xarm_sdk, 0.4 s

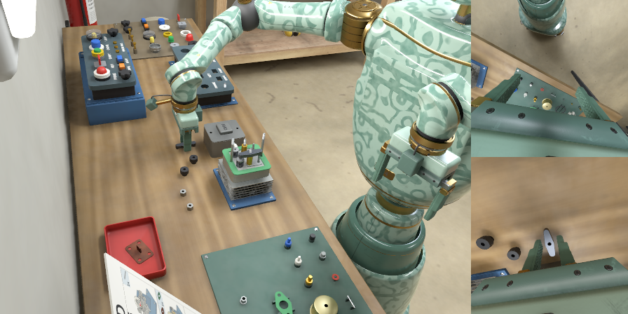R 496 -413 16, -1 -1 -100, -30 -95 1, 29. L 340 137 198, 0 -1 -100, 0 100 -1, 110. Base. Camera 958 368 740, -49 -59 -65, -80 59 6
right.set_servo_cartesian([495.7, -412.9, 15.9, 179.5, 0.7, -17.4])
right.set_gripper_position(228)
left.set_servo_cartesian([339.7, 137.5, 198.1, -179.6, 0.1, -180.0])
left.set_gripper_position(850)
base.move(0.0, 0.0, 0.0)

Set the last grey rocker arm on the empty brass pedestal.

right.set_servo_cartesian([495.6, -412.1, 15.4, 179.8, 0.3, -17.4])
right.set_gripper_position(4)
left.set_servo_cartesian([339.6, 137.6, 198.1, -179.6, 0.1, -180.0])
base.move(0.1, 0.0, 0.0)
